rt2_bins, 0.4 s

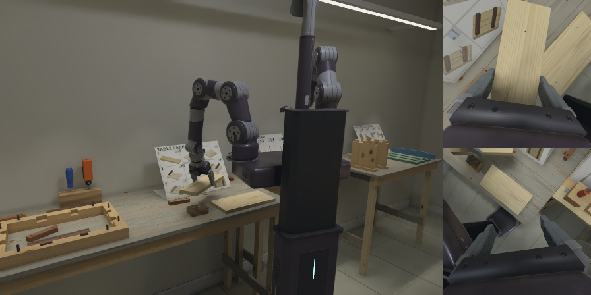R 315 -161 1152, 14 39 -91, 89 -45 -5, 94. L 375 261 943, 34 -31 -89, -67 -74 0, 89. Base. Camera -1034 649 1414, 93 -32 -20, -32 -95 2

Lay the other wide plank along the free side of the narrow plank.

0 129 128 128 128 128 128 0 166 63 107 128 128 71 42 128 128 128
